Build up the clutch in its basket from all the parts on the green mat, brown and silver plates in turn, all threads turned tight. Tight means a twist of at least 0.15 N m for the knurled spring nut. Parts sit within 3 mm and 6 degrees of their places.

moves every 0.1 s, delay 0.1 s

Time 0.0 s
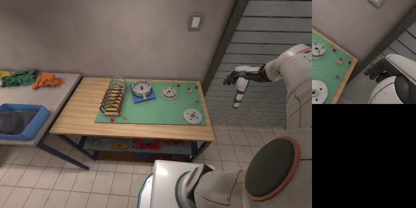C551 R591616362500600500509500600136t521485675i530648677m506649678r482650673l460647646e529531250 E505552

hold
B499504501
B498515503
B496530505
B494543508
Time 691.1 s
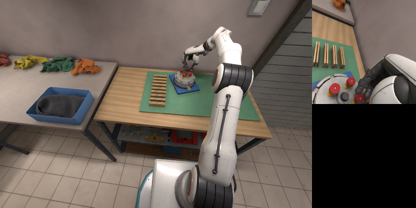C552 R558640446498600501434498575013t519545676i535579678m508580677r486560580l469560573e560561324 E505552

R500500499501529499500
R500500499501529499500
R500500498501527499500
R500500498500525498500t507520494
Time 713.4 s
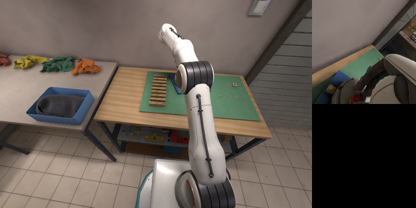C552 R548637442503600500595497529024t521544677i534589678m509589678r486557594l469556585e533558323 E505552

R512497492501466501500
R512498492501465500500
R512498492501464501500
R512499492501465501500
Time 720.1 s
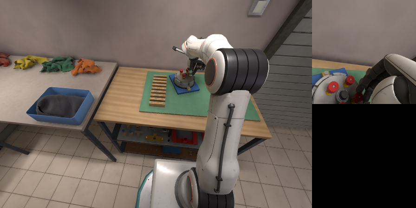C552 R563641434501600502572497570007t514549675i534582678m509572675r486561579l469559572e542544308 E505552

R497499501500517499500
R496498502500513500500t521529489m500498499
R497498502500507500500
Rt523529489i496479491m500499500
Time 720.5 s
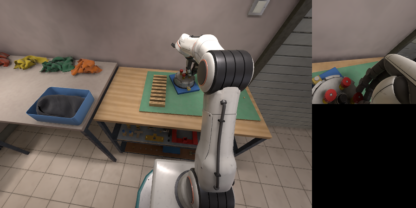C552 R563641434502600502585497552005t514550674i534582678m508570674r486561579l469559572e540547312 E505552

hold
hold
Rt513516495i497488495m501500500
Rt501501500i499499500m500501500
Rt500499500i500501500
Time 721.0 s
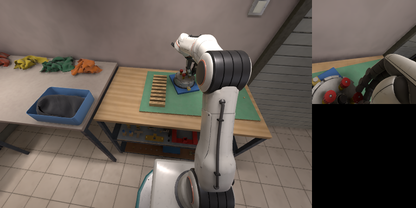C552 R563641434503600502586497551006t513550674i534583678m509571674r486561579l469559572e540547312 E505552

Rt501498500i500501500m500502500
Rt502498500i500502500m500503500
Rt502498500i500502500m500504500
Rt505495501i499505500m500514503r500499502l500499502
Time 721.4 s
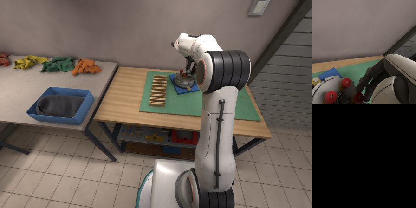C552 R563641434503600501586497551010t512547675i534585678m508572673r486561579l469559572e540547312 E505552

Rt508495502m501518504r500497509l500499505
Rt509495502m501518505r500499507l500498505
R500500499t506498501m501506502r500499504l502496505
Rt502502501m500499501r500500503l501497505
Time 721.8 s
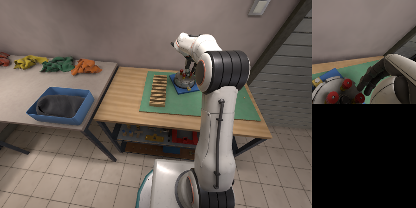C552 R562641434503600502586497551029t522540677i533589678m509592678r486559587l469556578e540547312 E505552

Rt499504500l501499506
Rr500500503
Rr500500503
Rr500500503
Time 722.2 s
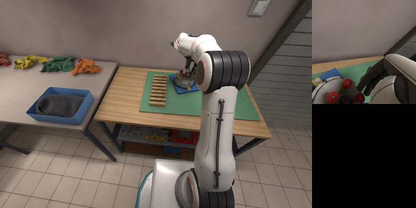C552 R562641434502600502586497551025t522543677i533589678m509589678r486558590l470555584e540547312 E505552

R501498499r500499502
R501496499t500502500r500499502
R500493500500499500500
R500489501500497500500t500503499
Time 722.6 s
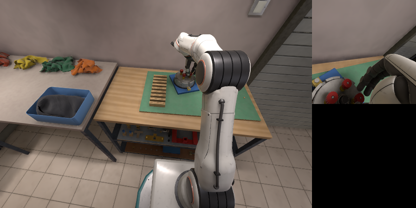C552 R562640434503600502585497552025t521543677i533589678m509589678r486557594l470555584e540547312 E505552

R500488503500491500500
R499490507500483500500t500501500
R498494511500476501500t500499501
R497496514500470501500
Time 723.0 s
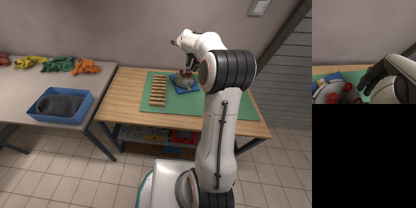C552 R562636437502600501574497567022t522545677i533589678m509589678r486557594l470555584e541546310 E505552

R497497515501467501500t500499500
R498498513501470501500
R498499512501474501500
R498499510502478501500
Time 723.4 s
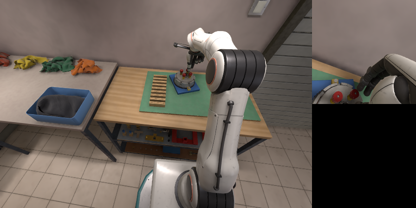C552 R560636443502600501537499593024t521544677i533589678m509589678r486557594l470555584e545545309 E505552

R500499508502484501500
R500498504502490501500
R500499501
hold
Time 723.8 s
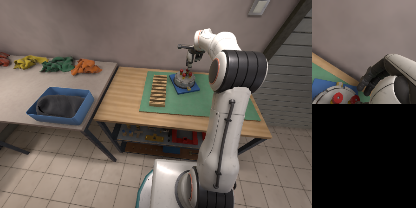C552 R559635446501600503516497599024t521544677i533589678m509589678r486557594l470555584e548547311 E505552

hold
hold
R500502499
R500505499
R500508499
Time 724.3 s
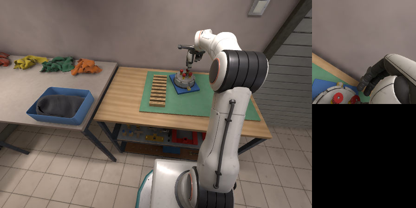C552 R559636446501600503516497599024t521544677i533589678m509589678r486557594l470555584e548547311 E505552

R500509499500499500500
R500509499
R501506499
R501502499
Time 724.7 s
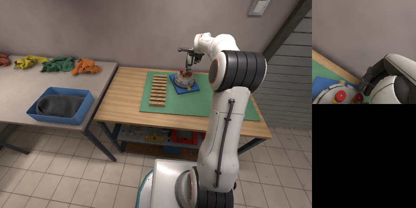C552 R559640447501600503515497599024t521544677i533589678m509589678r486557594l470555584e549547312 E505552

hold
hold
Rt500501500i500496500m500497500
Ri500494500m500494500
Ri500494500
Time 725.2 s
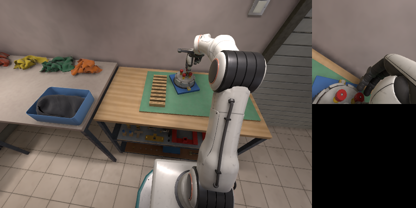C552 R559641447501600503515497599022t521544677i534587678m509587678r486557594l470555584e549547312 E505552

Ri500494500m500494500
Ri500499500m500494500
Ri500500499m500494499
Rt500503499i500497499m500499499
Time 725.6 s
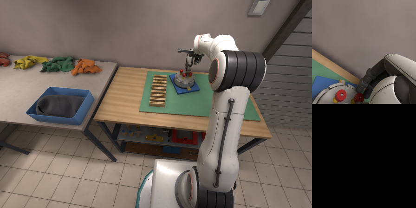C552 R559641447501600503515497599017t521543677i534584679m509580679r486557594l470555584e549547312 E505552

Rt501510498i499492498m500497498r500500499l500500499
Rt501515496i498490497m500494497r500500496l501500496
Rt501516496i498490497m500493497
Rr500500496l501501496
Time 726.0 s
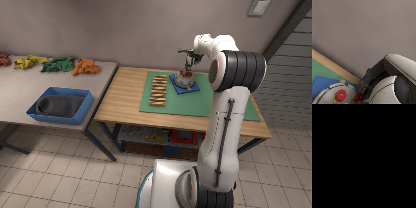C552 R559641447501600503515497599015t521545677i534582679m509579678r486557591l470555582e549547312 E505552

R500499499t501516496i498490497r499500496l501501496
Rt501517495m499493497r499500496
Rr500501496l500501497
Rt502517495i498489497r500501496l500501497
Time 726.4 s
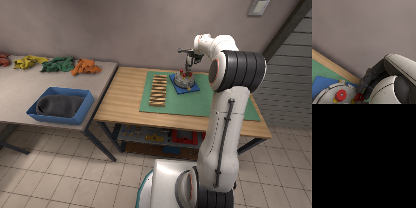C552 R559641447501600503515497599014t521545677i534582679m509579678r486557586l470557577e548547312 E505552

R500499499500501500500t502518495r500501496l500501497
R500499499500504500500i498489496r500501497l500501497
R500499499500508500500t502519494i497488496m500492496r499501497
R500500499500514500500t503521494m500491496r499502498l500501498
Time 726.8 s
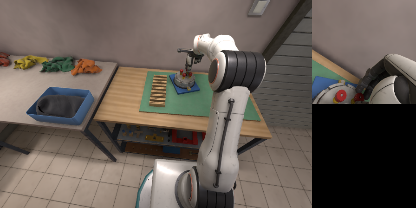C552 R559641447500600503520497598014t521545677i535582679m509579678r486558581l469558573e548547312 E505552

R500499499500518500500i497488496l500501499
R500499499500520500500r500502499
R500499499500520499500r500502499
R500499499499520499500t508521494
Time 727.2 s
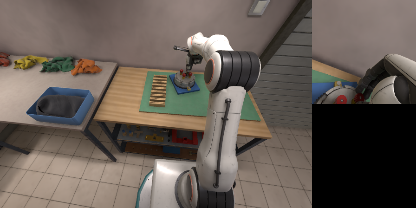C552 R559641446500600503542497591013t518546677i534581679m509579678r486560580l469559572e545548313 E505552

R500499499499520499500
R500499499500516499500
R500499499500512499500
Rt510521494m499490495
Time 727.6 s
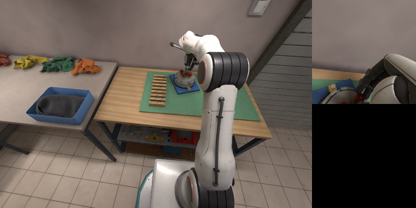C552 R559641446501600503565497576013t517546677i534581679m509580678r486561579l469559572e542550316 E505552

R500499500499502500500
hold
Rt511522493
R500499499500501500500t511525492i497487495m499488494
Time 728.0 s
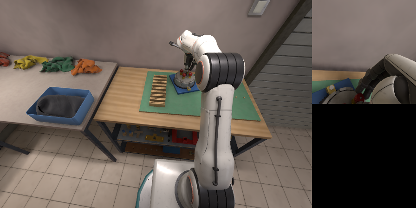C552 R559641446502600502569498572013t517546677i534581679m509579678r486561579l469559572e541551317 E505552

R500499499500505500500t512532488i496484493m499485492
R500499499500509500500t512533488i496483493
R499499499500514500500
R499499500500519500500t513533488m498484492
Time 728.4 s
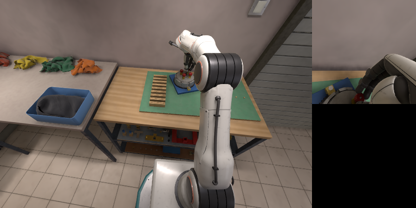C552 R559641446502600502575497566012t518546676i535581678m510579678r486561579l469559572e540553319 E505552

R500499500500521500500
R500499499500520500500
R500499500500521500500
R500499500499520500500t514533487i495482493m500486493
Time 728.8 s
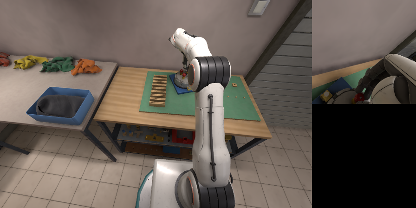C552 R559641446502600502590498544012t518546676i535581678m508578677r486561579l469559572e538558324 E505552

R500499500499516500500
R500499500500512500500
R500499500500507500500
hold
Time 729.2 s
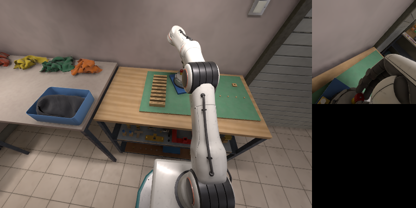C552 R559641446502600501598498521012t519546676i534581679m509578677r486561579l469559572e536567330 E505552

hold
Rt511525492i497486495m499489495
Rt504509498i499495498m500496498
R500499500t500499500i500501500m500501500
Rt500499500m500501500
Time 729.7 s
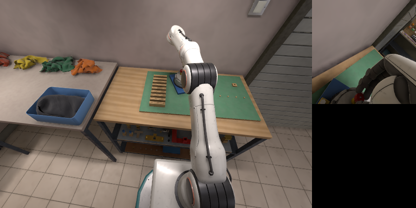C552 R559641446502600501598498520013t519546676i534582679m509579678r486561579l469559572e536568331 E505552

Rt501498500i499502500m500501500
R500499500500500500500t501498500i499502500m500502500
Rt502496500i500506500m500507500r500499502l500499502
Rt502497500m500509500
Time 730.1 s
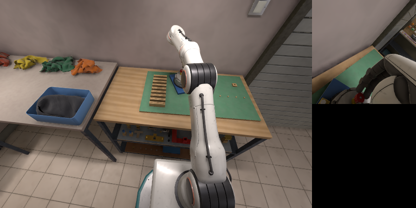C552 R559641446502600501598498519019t518543677i534584679m509581678r486561579l469559572e536568331 E505552

Rt502500500m500508500r500497508l501497507
R501499498t502503500i500500499m500503500r500498506l501499504
Rm500499500r500496506l501498507
Rt501502500r500498505l501499506
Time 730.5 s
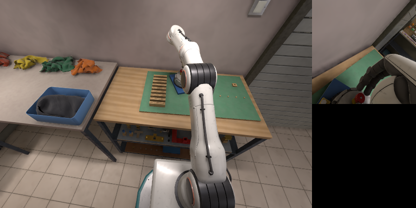C552 R559641446502600501598498519026t521542677i534589678m509590678r486558587l469557578e536568331 E505552

hold
Rt500501500r500500503
Rr500501502l501500501
Rr500501502
R501497499t500502500
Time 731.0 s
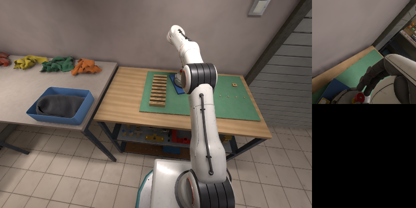C552 R559641446502600501598498519024t521543677i534588678m509589678r486556592l470556584e536568331 E505552

R501494499
R501491499500497500500
R501489499500493500500
R501489499500485500500
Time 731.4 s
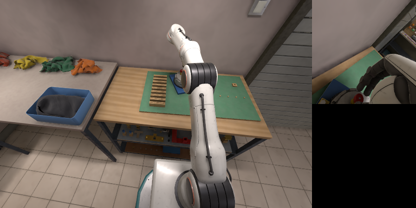C552 R559638446503600500597497523023t521545677i534588678m509589678r486557593l470556584e536566329 E505552

R500491499500476500500t500499500
R500494498501469500500
R500497498501464501500
R501498499501463501500
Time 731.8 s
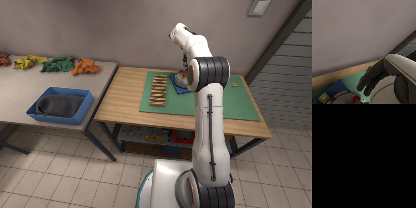C552 R559636446503600500581498558023t521544677i534588678m509589678r486557593l470556584e540553318 E505552

R501498499501464501500
R500499499501467501500
R501498499502472501500
R501499499502476502500
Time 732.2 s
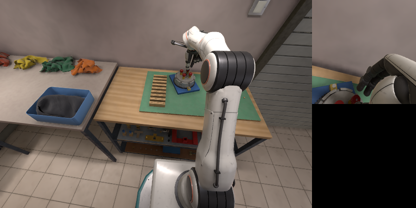C552 R559636446502600501541498591023t521544677i534588678m509589678r486557593l470556584e545547312 E505552

R501498499501477502500
R501499499501478501500
R501499499501478501500
R501500499500478501500
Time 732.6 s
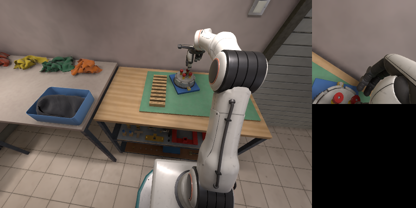C552 R559635446501600502507498600023t521544677i534588678m509589678r486557593l470556584e550547311 E505552

R501500500500478501500
R500499500500476502500
R500499499500473502500
R500499499501471502500
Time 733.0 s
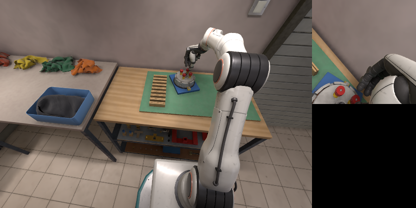C552 R559635446501600502472498596023t521544677i534588678m509589678r486557593l470556584e555551316 E505552

R500500500501470502500
R501500500500469501500
R500500500499473501500
R500500499499481501500
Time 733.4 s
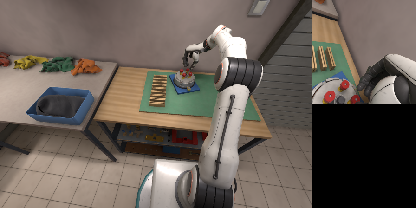C552 R559635447500600503436498577023t521544677i534588678m509589678r486557593l470556584e560560323 E505552

R500500498499489502500
hold
R500500499500499501500
R499499499
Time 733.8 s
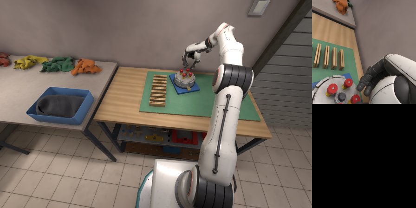C552 R559636446498600502423497563023t521544677i534588678m509589678r486557593l470556584e562568328 E505552

hold
R499500499
R499503499
R499507499
R499509500500500499500
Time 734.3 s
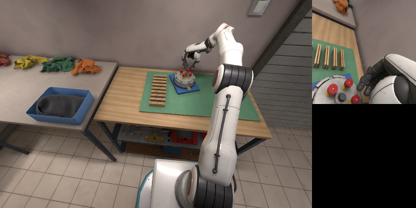C552 R559637446498600502422497563023t521544677i534588678m509589678r486557593l470556584e562568328 E505552

R499509500
R499507499
R500504499
R500502499t500501500
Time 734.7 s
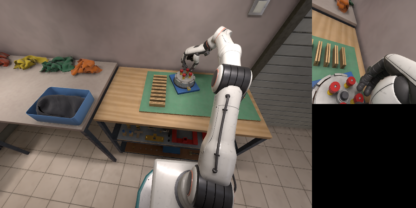C552 R559640447499600502422498563024t521543677i534588678m509589678r486557593l470556584e562569329 E505552

hold
hold
hold
Ri500496500m500495500
hold
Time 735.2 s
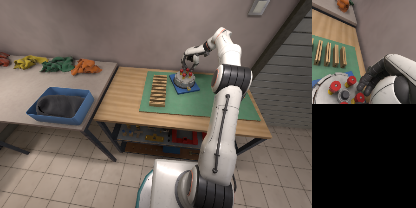C552 R559641447499600502422498563023t521543677i534588678m509587678r486557593l470556584e562569329 E505552

Ri500496500m500495500
Ri500496500m500495500
Ri500496500m500495500
Ri500498500m500495500
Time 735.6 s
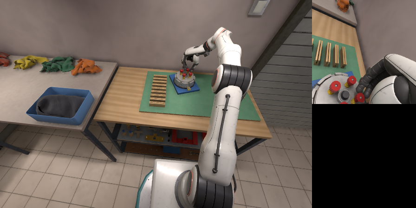C552 R559641447499600502422498563017t521543677i534583678m509581678r486557593l470556584e562569329 E505552

R500499499t501507498i499498499m500499499
Rt501515496i498495498m500496497r500501497l500500497
Rt502520494i498492497m500493496r500500496l501500496
Rr500500496
Rr500500496l501501496
Ri498491497m499492496r500500496
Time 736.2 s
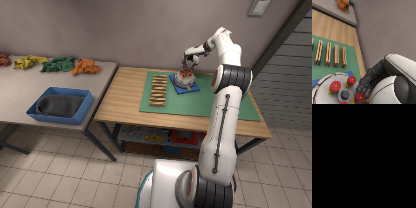C552 R559641447499600502422498563015t521545676i534582678m509580678r486557590l470556581e562569329 E505552

Rt502519495r500501496l500501497
Rr500501496l500501497
Rt502520494r499501496l500501497
R499498499500502500500m499492496r499501496l500501497
